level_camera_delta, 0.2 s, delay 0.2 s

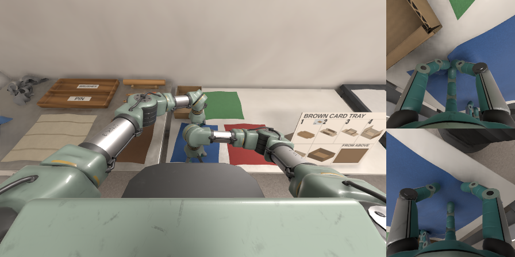R 3 679 254, -1 100 0, -100 -1 8, 47, tips 0 -31 147, 27 16 147, -27 15 147. L 22 681 456, 0 100 0, 100 0 -8, 3, tips 0 10 144, 7 -6 144, -10 -2 144. Base. Head 0 57. Camera 1494, 0 84 54, 100 0 0

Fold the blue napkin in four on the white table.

R501503500500500500501t500500501i500501500m499501500 L500502500500500500506t500502502i503500502m498496502 B500500500
